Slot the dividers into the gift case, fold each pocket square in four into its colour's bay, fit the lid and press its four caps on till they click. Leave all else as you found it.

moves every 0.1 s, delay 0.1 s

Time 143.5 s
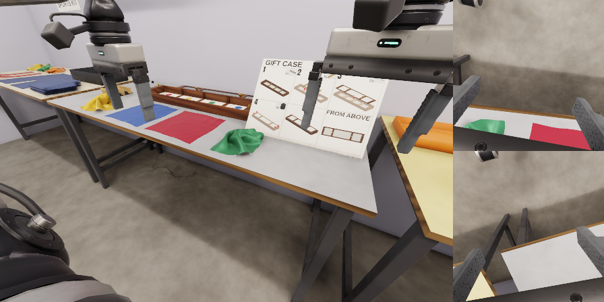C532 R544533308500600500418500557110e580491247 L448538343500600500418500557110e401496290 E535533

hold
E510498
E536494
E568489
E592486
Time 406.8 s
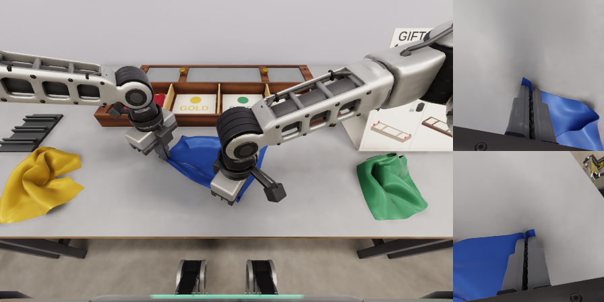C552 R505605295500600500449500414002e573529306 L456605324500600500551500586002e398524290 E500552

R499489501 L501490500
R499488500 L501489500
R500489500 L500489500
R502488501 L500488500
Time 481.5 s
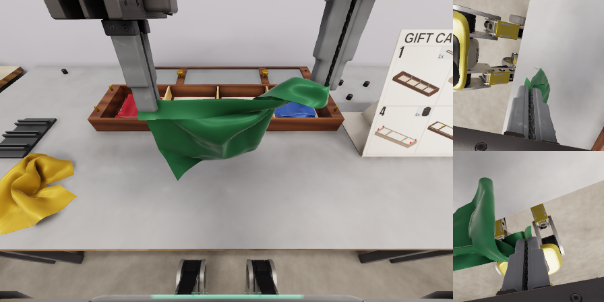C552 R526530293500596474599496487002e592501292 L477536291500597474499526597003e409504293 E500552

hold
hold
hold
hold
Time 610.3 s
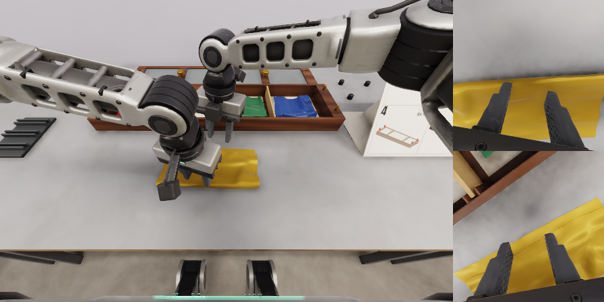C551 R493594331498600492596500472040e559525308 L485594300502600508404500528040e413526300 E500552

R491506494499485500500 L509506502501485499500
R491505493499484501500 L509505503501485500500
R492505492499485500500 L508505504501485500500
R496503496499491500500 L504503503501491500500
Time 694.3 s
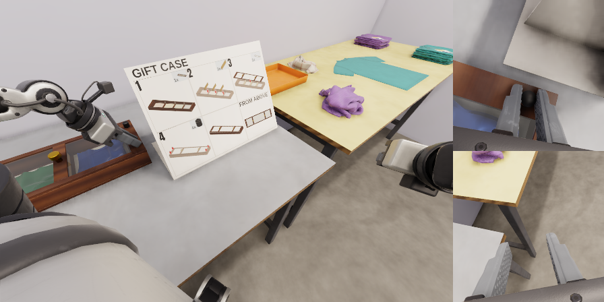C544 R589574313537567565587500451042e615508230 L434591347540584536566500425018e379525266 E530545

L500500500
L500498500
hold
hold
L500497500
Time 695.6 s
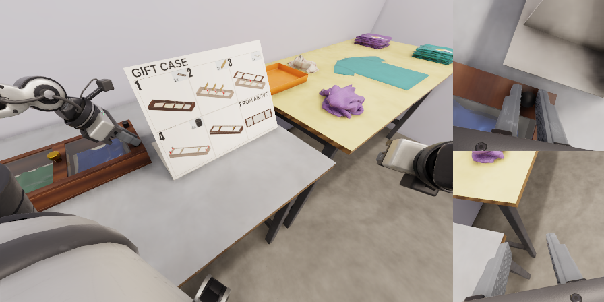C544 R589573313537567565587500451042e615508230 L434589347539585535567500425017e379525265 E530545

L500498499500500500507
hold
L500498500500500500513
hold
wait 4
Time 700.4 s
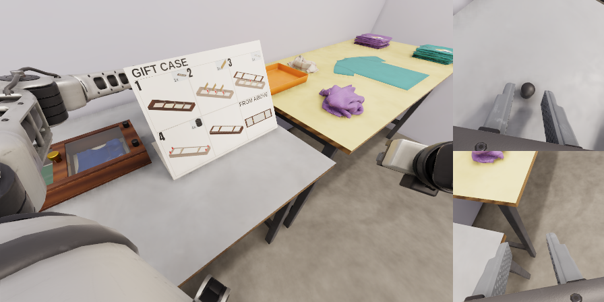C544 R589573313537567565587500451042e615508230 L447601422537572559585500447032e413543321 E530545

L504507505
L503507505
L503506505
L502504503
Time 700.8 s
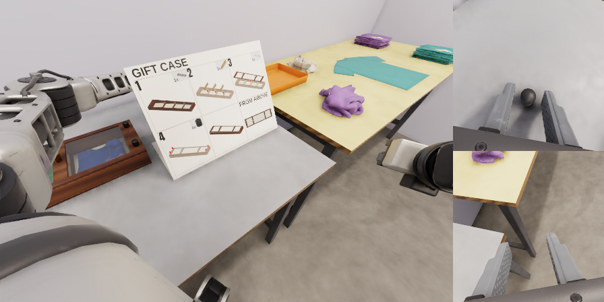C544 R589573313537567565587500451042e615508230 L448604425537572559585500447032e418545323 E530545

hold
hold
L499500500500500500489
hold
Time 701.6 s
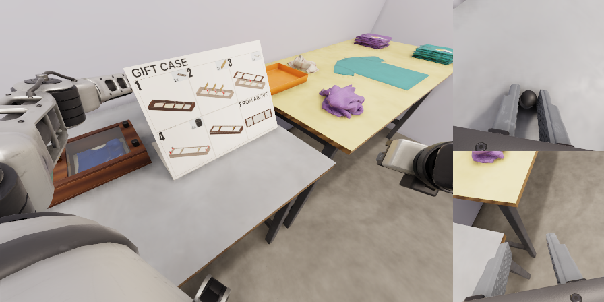C544 R589573313537567565587500451042e615508230 L448604425537572559585500447017e418546323 E530545

hold
hold
L500499500500500499491
hold
hold
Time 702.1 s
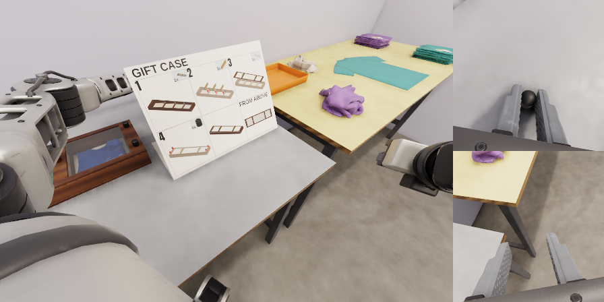C544 R589573313537567565587500451042e615508230 L448604425537572559585500447017e418546323 E530545

hold
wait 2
L498495498
L496489496
L493485494
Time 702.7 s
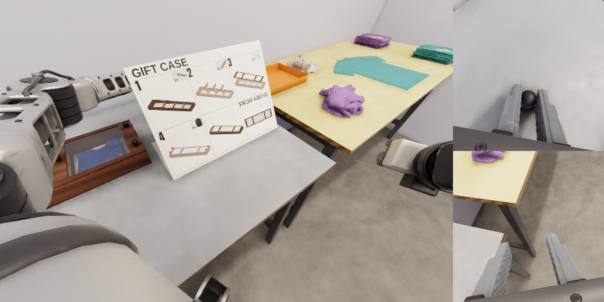C544 R589573313537567565587500451042e615508230 L447601424537572559585500447017e416544322 E530545

L491485491
L486484487
L481484484
L478483480
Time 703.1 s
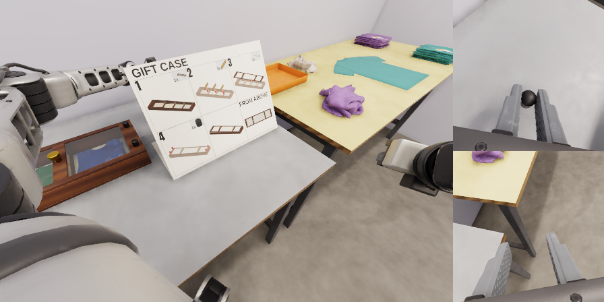C544 R589573313537567565587500451042e615508230 L441595419537572559585500447017e407540317 E530545

L476483478
L475483476
L475483474
L477484472
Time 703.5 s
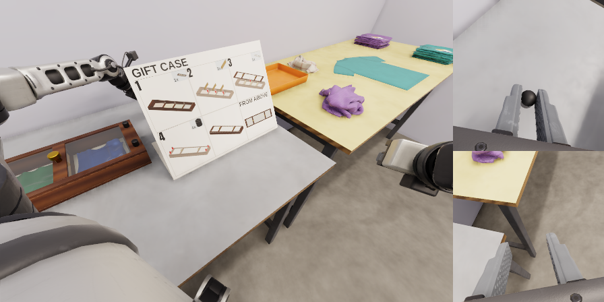C544 R589574313537567565587500451042e615508230 L430587408537572559585500447017e395535306 E530545

L478485471500500500500
L480486470500499500500
L481487469
L481488469499499500500
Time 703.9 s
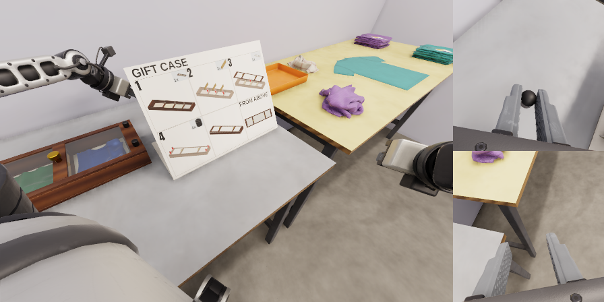C544 R589573313537567565587500451042e615508230 L421581394536572560585500448017e386531292 E530545

L482488469e486495467
L483489468500499500500e488496467
L484491468e490495467
L485492469500499500500e492497468
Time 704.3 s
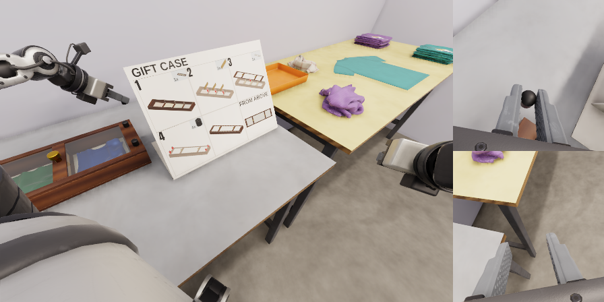C544 R589573313537567565587500451042e615508230 L413576380535572560586500449017e381529277 E530545

L486493469
L488494470
L489496470
L489496470499499499500
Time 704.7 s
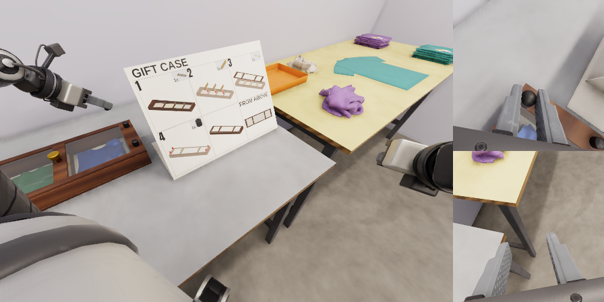C544 R589574313537567565587500451042e615508230 L408573367534572561587501450017e379528262 E530545

L490497471
L495498482500500500500
hold
hold
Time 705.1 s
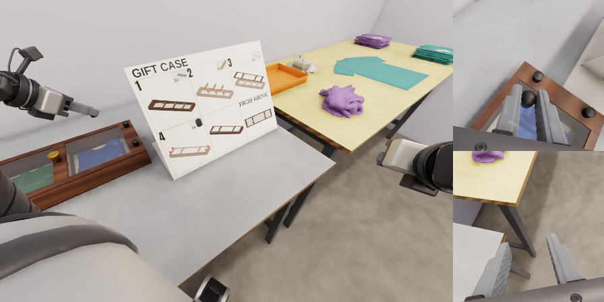C544 R589574313537567565587500451042e615508230 L405572358534572561587500451017e379527254 E530545

hold
hold
B494500494
B483500483
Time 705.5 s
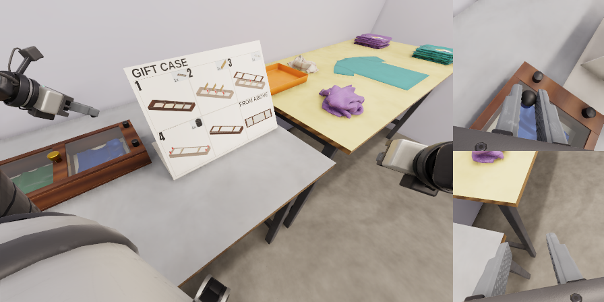C545 R589574313537567565587500451042e615508230 L405572358534572560587500451017e379527253 E530545

L499499499 B471501471
R500499498 L500499499 B460501460
B451502451
B444503444
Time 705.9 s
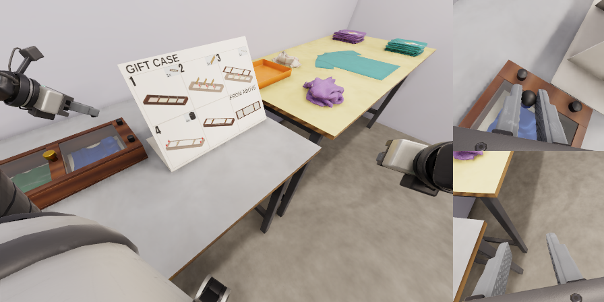C545 R589574313537567565587500451042e615508230 L406572359534572560587500451017e379527254 E530545

R500499499 B439504439
L500500500 B436504436
B436504435
B439503437
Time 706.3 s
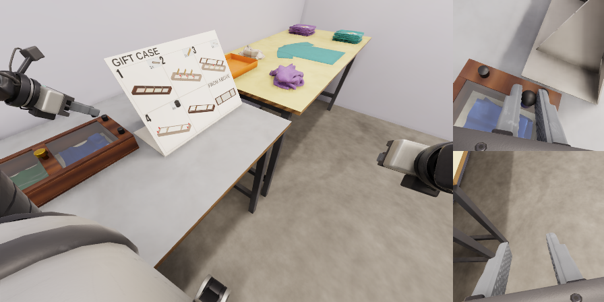C544 R589574313537567565587500451042e615508230 L406572359534572560587500451017e379527254 E530545

R500500500 B443503442
B449503448
B457502456
B466501466
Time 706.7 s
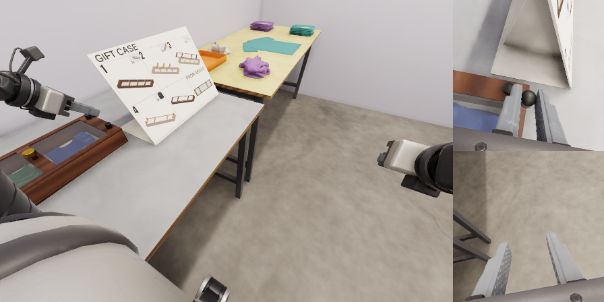C544 R590573313537566565587500451042e616508230 L406572359534572561587500451017e379527254 E530545

R500501502 L500500501 B477501477
L499500500 B489500489
R499501502 L498501500 B495500498
B490500501
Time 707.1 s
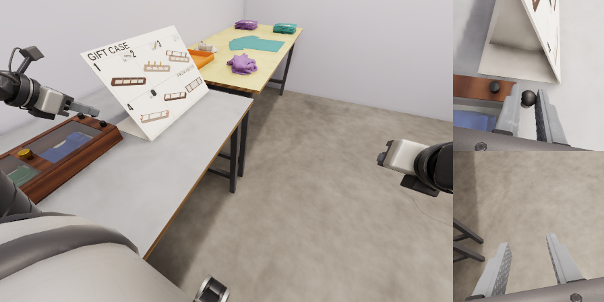C544 R589574313537567565587500451042e615508230 L405572359534572560587500451017e379527254 E530545

B479500500
L499499499 B468500499
B459500499
B451500499
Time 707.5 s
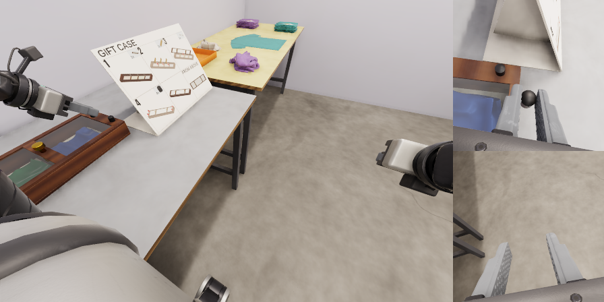C545 R589574313537567565587500451042e615508230 L405572359534572560587500451017e379527254 E530545

B445500499
B440500500
B436500500
B434500499
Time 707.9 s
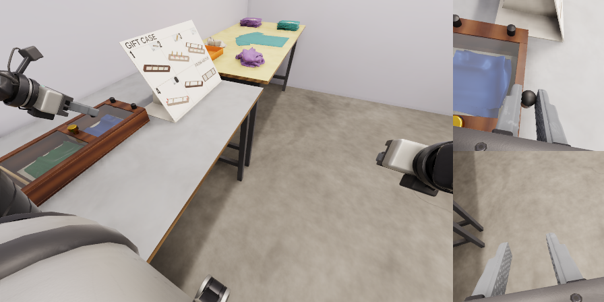C544 R589574313537567565587500451042e615508230 L405572359534572560587500451017e379527254 E530545

B433500499
B434500499
B437500499
B442500499
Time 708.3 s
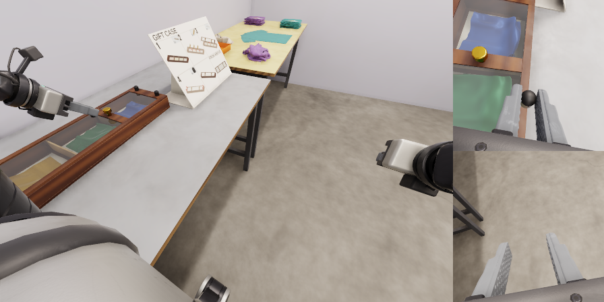C544 R589573313537566565587500451042e615508230 L405572359534572561587500451017e379527254 E530545

B447500500
B454500500
B461500499
B470500499
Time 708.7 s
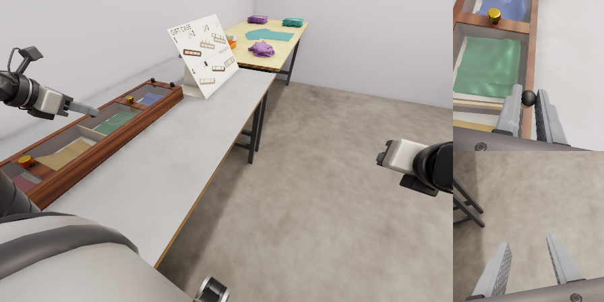C544 R589573313537566565587500451042e615508230 L405572359534572561587500451017e379527254 E530545

B480500500
B490500500
B498500503
B501500513
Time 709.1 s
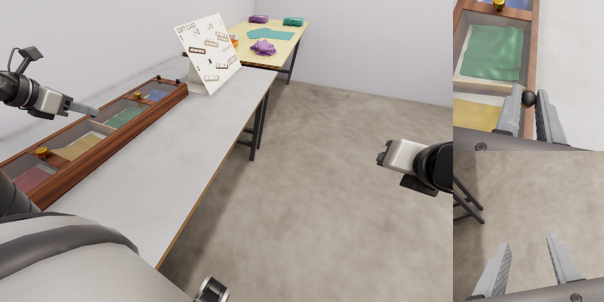C544 R589573313537566565587500451042e615508230 L405572359534572561587500451017e379527254 E530545

B501500525
L499500499 B500500537
R499500501 L499500499 B499500548
R499500501 B499500557
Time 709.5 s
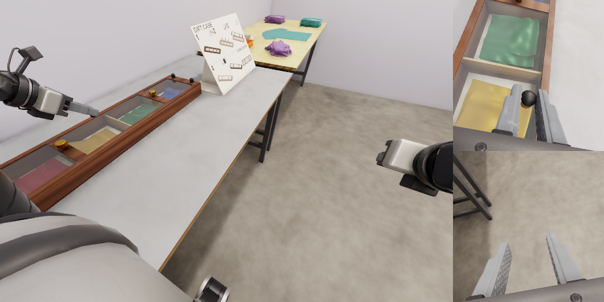C544 R589574313537567565587500451042e615508230 L405572358534572561587500451017e379527254 E530545

L499500499 B499500564
B500500570
L499500500500499500500 B500500574
B500500576
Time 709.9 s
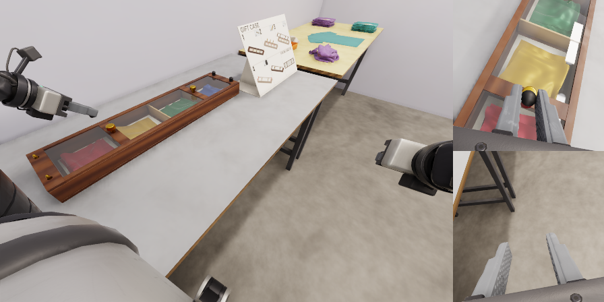C544 R589574314537567565587500451042e615508230 L405572358534572561587500451017e379527253 E530545

R499500500 L500500500 B500500575
B500500572
R500500500 B500500567
B500500560
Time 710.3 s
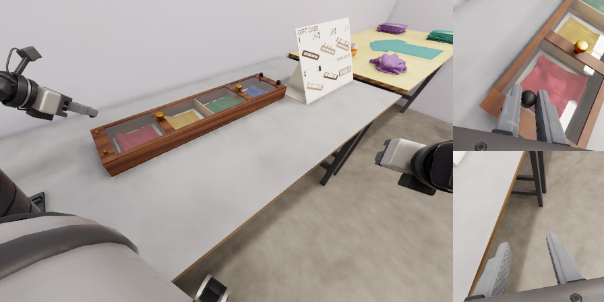C544 R589574314537567565587500451042e615508231 L405572358534572561588500452017e379527253 E530545

L501500500 B500500552
R501500500 B500500542
B500500531
R501500499 L501500501 B500500519
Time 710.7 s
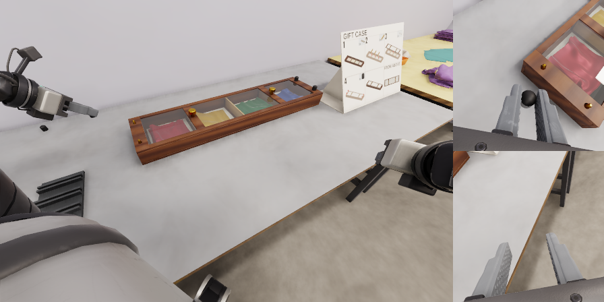C544 R589574314537567565587500451042e615508231 L405572358534572561588500452017e379527253 E530545

hold
R501500499 L501500501500501500500
hold
hold
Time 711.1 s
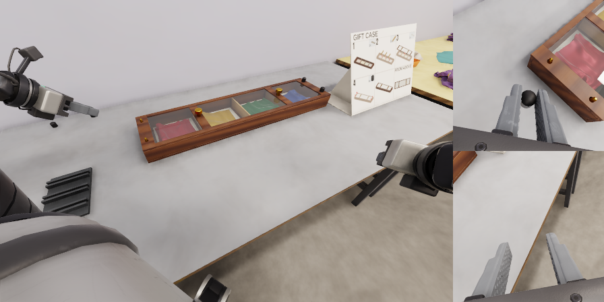C544 R589574313537567565587500451042e615508230 L405572359534572560587500451017e379527254 E530545

hold
L512507509500501500500
L525515518500503500500
L530519521500503500500
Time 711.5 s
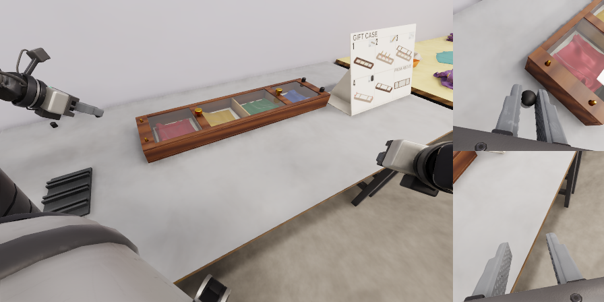C544 R589574313537567565587500451042e615508230 L411575363536572560586500449017e379526259 E530545

L529517520500503500500
L528517519500503500500
L526516518500503500500
L517510511
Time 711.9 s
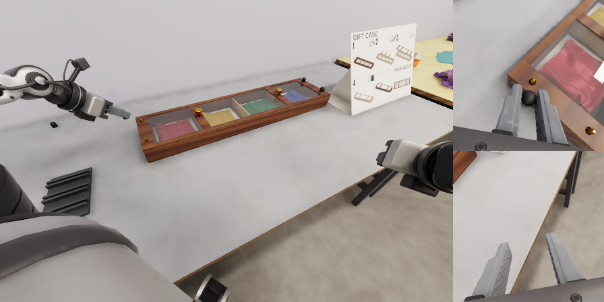C544 R589574313537567565587500451042e615508230 L423583371539572558583500445017e380527273 E530545

hold
L500499500
hold
hold
L503501504
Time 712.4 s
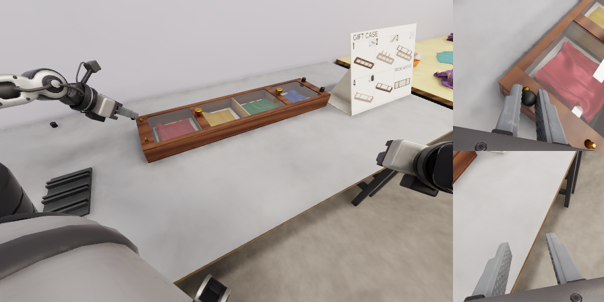C544 R589574313537567565587500451042e615508230 L424584372539572558583500445017e380527274 E530545

L505503508
L506504510
L506503509
L504502505
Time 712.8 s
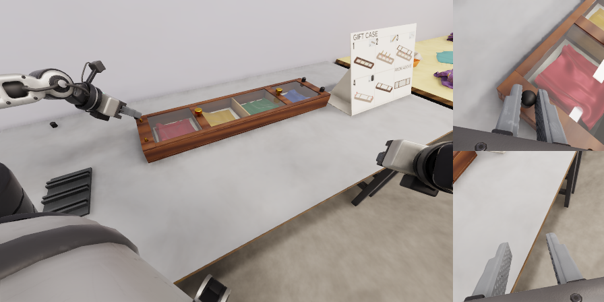C544 R589574313537567565587500451042e615508230 L427585376539572558583499445017e381528279 E530545

L501501502
L500502500
L500503500
L500504500
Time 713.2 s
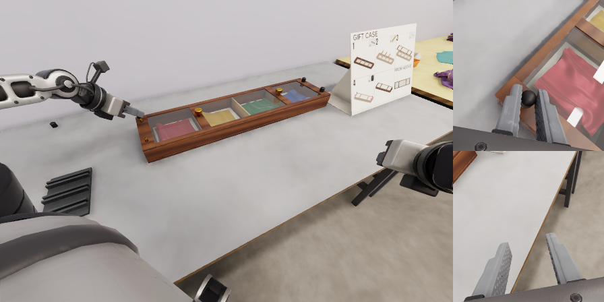C544 R589574313537567565587500451042e615508230 L427586377539572558583500445017e382528279 E530545

L500504500
L500504500
L500504500
hold
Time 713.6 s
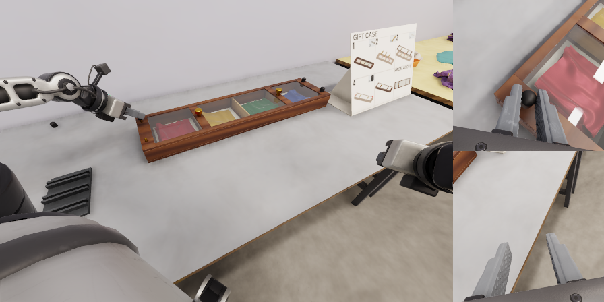C544 R589574313537567565587500451042e615508230 L427587377539572558583500445017e382528280 E530545

hold
hold
L500502500
L500504500
L500505500
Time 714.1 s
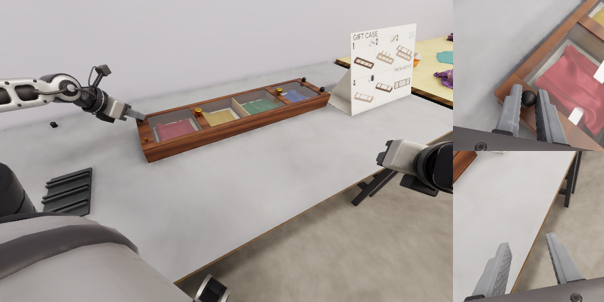C544 R589574313537567565587500451042e615508230 L427588376539572558583500445017e382528280 E530545

L500503501
L500503501
L500503501
L500503501
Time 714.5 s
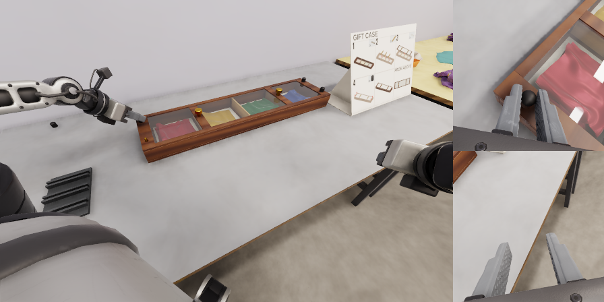C544 R589574313537567565587500451042e615508230 L427590377539572558583500445017e382528280 E530545

L501504501
L501506502
L501507502
hold
hold
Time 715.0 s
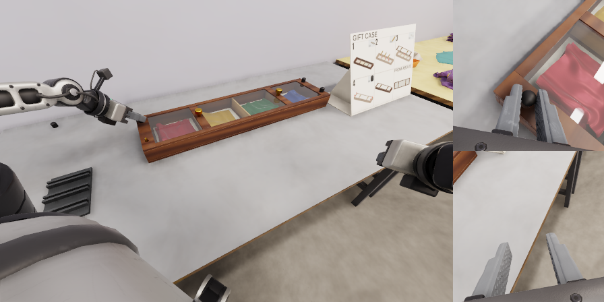C544 R589574313537566565587500451042e615508230 L427590377539571558583500445017e382528281 E530545

hold
L501504502500500500509
L500503502
L500501501
L500499501e499503498
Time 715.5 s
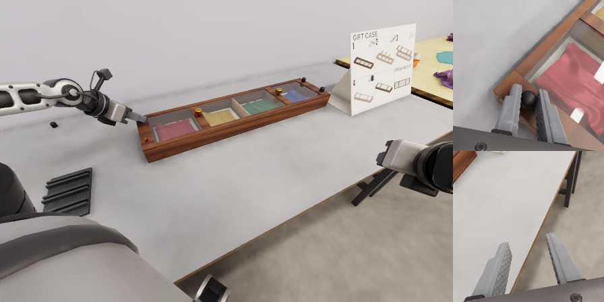C544 R589574313537567565587500451042e615508230 L427590377539571558583500445018e382528280 E530545

L500498501
hold
L500497501
L500496501
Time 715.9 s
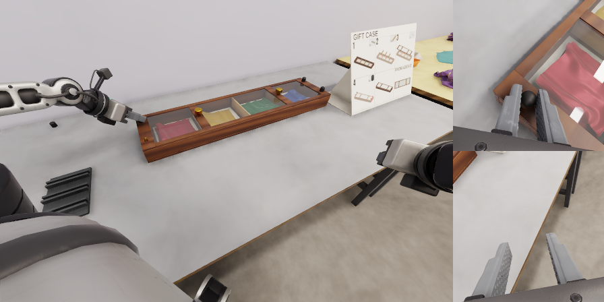C544 R589573313537567565587500451042e615508230 L427590376539572558583500445018e382529280 E530545

L500495500
L500495500
L500495500500500500500
L500495500
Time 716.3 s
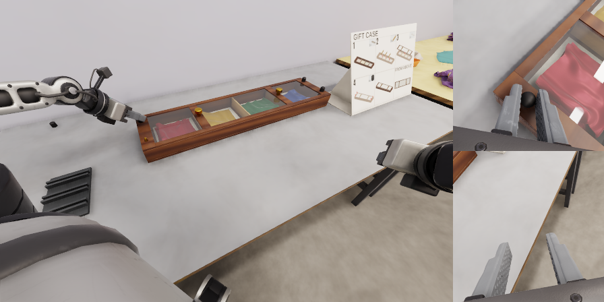C544 R589573313537567565587500451042e615508230 L427589376539572558583500445018e382529280 E530545

hold
hold
hold
L499498499500500500506
hold
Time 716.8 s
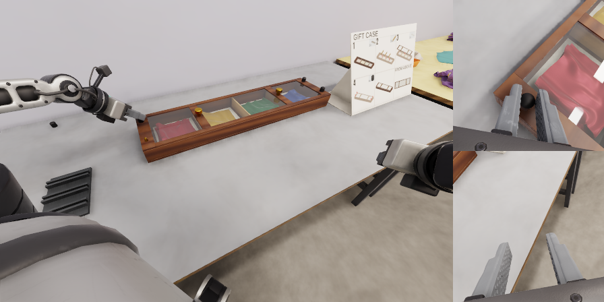C544 R589573313537567565587500451042e615508230 L427588377539572557583499445018e382529280 E530545

hold
hold
L500499499501500500512
hold
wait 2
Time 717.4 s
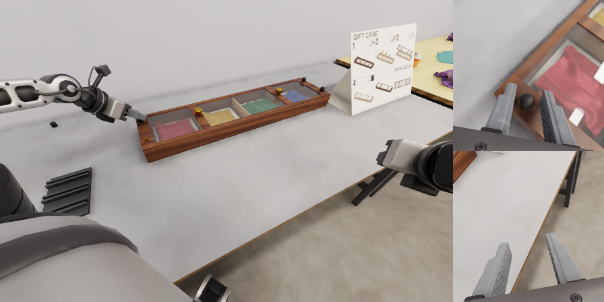C544 R589573313537567565587500451042e615508230 L427588377539571558583500445030e382529279 E530545

L499500500
L496495499499498500500
L494489498500497500504
L493487497500497500500
L493488497500497500500
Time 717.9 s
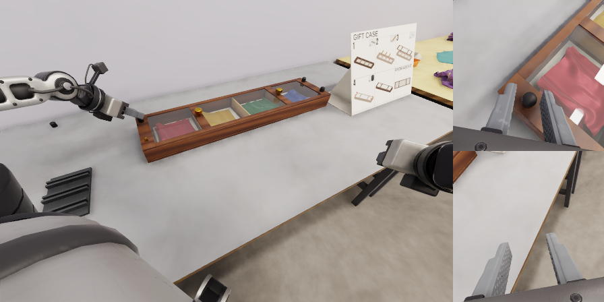C544 R589573313537567565587500451042e615508230 L425584376537572559585500447034e381528277 E530545

L495492499
hold
hold
hold
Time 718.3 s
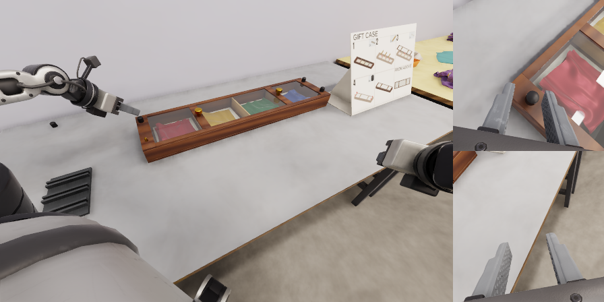C544 R589573313537567565587500451042e615508230 L424582375536572560586500449034e381527276 E530545

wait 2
L482502501500493500500
L463504503500486500500
L455504503500483500500e498497490
L456504503500483500500e498499490
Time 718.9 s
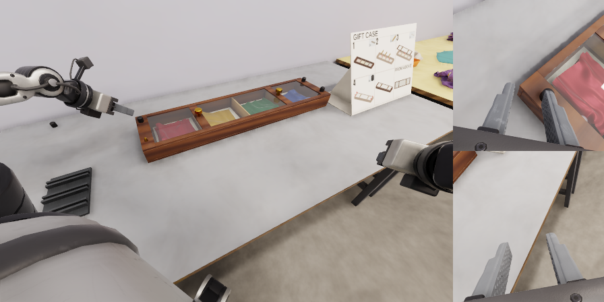C544 R589573313537567565587500451042e615508230 L413583376527572564592500461034e380526273 E530545

L456504503500483500500
L456505502500483500500
L456504502500483501500
L456504502500484501500
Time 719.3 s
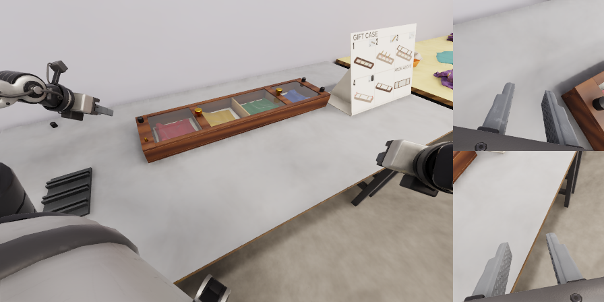C544 R589574313537567565587500451042e615508230 L394585377510572569599500486034e380524271 E530545

L457504502500484500500
L457504502500483500503
L457504502500483500500
L457505502500484500500e501503506
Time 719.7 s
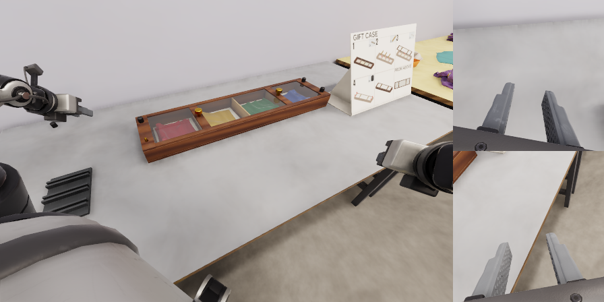C544 R589574313537567565587500451042e615508230 L375587378492572569599500511037e380523272 E530545

L458506502500484500500e501506509
L461507503500483501500e502505511
L464508503500485501500
L467510504500487500500
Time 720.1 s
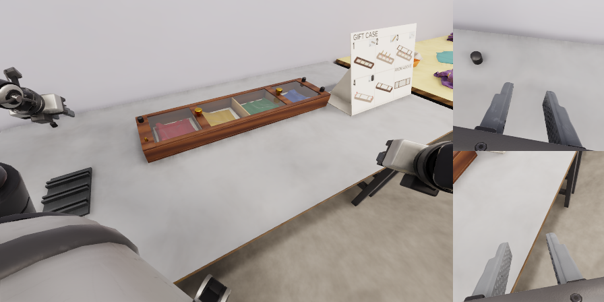C544 R589573313537567565587500451042e615508230 L357590379476572565594500535037e381526277 E530545

L469512505500488500500
L471512505500488500500
L472513505500488501500
L474512505500489501500
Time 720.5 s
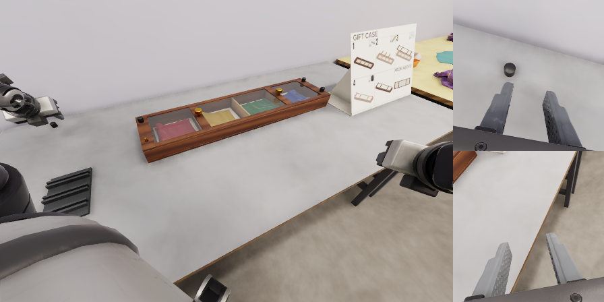C544 R589574313537567565587500451042e615508230 L343595381464572559585499552037e384529286 E530545

L485508503500493500500
L495502501500497500500
hold
hold
